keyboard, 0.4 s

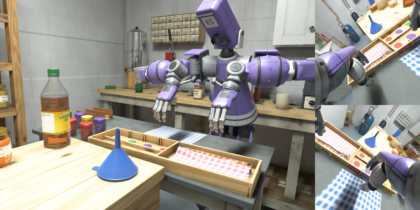R 48 220 902, 0 100 -1, -52 -1 -85, 58, tips 15 10 124, 21 83 125, 4 83 125, -12 83 122. L 225 220 786, 0 100 0, 57 1 82, 57, tips 15 -11 124, 21 -83 125, 4 -83 125, -13 -84 122. Base. Camera 333, 0 18 98, 100 -3 0

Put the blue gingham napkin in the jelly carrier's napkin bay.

R> a24 f14 w66 L> a21 f14 w65
